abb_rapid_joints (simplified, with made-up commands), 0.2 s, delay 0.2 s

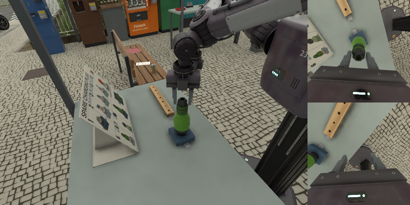R joints 140 57 -129 127 -79 23 8, 385 -251 149, 0 0 -100, -57 -82 0, 72. L joints 142 -6 -135 87 -40 54 -103, 496 -32 206, 0 0 -100, -95 32 0, 44. Torso joints 702. Base. Camera 633 435 583, -5 -79 -62, -99 13 -9
T_ROB_R: MoveAbsJ [139.9,57.1,-128.7,127.0,-79.2,23.0,7.8], v10, fine, tool0;
T_ROB_R: g_MoveTo 72.0;
T_ROB_L: MoveAbsJ [142.3,-5.6,-134.8,86.8,-40.5,54.1,-102.9], v10, fine, tool0;
T_ROB_L: g_MoveTo 43.7;
Set_torso [702.4];
Set_base [0.0,0.0,0.0];

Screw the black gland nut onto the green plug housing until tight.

T_ROB_L: MoveAbsJ [140.4,-4.8,-132.2,85.5,-45.8,53.1,-90.8], v60, fine, tool0;
T_ROB_L: g_MoveTo 45.5;
Set_base [0.0,0.1,0.0];
